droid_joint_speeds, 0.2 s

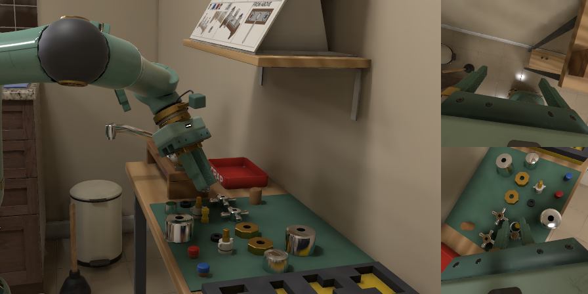R joints 119 50 -115 115 -153 108 82, 549 -325 82, 38 -44 -82, -76 -65 0, 22. L joints 73 68 -48 129 113 -117 -87, 473 308 120, 34 0 -94, 0 -100 0, 110. Torso joints 227. Base. Camera 298 -1183 385, 30 92 -25, 95 -30 4

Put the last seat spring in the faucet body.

[0.14, -0.08, 0.01, 0.56, 0.05, -0.43, -0.25, 1.00, 0.01, 0.00, 0.00, 0.01, 0.01, -0.01, 0.02, 0.00, 0.001, 0.000, 0.000, 0.00]
